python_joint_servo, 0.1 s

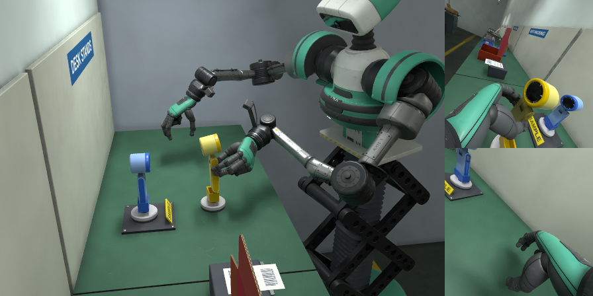R joints 30 68 -22 113 51 -69 35, 517 -340 113, -1 -1 -100, 100 -6 -1, 65, tips 15 7 124, 24 87 125, 7 87 125, -10 40 66, -22 39 60. L joints 50 14 -73 106 -29 -112 154, 525 12 144, 88 -18 -44, -22 -98 -5, 32, tips 15 -25 124, 23 -71 125, 7 -72 125, -10 -42 56, -22 -42 51. Torso joints 246. Base. Camera 916 1002 666, -35 -85 -40, -92 39 -1
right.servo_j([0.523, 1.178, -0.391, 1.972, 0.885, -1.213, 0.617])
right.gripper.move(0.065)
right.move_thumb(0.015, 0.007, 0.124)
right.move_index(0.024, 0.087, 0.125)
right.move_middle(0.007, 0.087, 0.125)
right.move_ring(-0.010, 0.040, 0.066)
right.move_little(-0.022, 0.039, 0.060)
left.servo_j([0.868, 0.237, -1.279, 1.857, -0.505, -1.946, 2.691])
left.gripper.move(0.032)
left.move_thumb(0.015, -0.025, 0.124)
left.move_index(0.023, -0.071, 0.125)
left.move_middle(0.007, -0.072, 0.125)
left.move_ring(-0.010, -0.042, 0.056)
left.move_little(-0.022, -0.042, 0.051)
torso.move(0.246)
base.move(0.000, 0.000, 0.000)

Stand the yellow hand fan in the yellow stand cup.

right.move_thumb(0.015, 0.006, 0.124)
right.move_middle(0.007, 0.086, 0.125)
right.move_little(-0.021, 0.039, 0.060)
left.servo_j([0.837, 0.116, -1.293, 1.737, -0.635, -1.976, 2.643])
left.gripper.move(0.017)
left.move_thumb(0.018, -0.056, 0.113)
left.move_index(0.021, -0.055, 0.121)
left.move_middle(0.006, -0.056, 0.120)
left.move_little(-0.021, -0.041, 0.051)
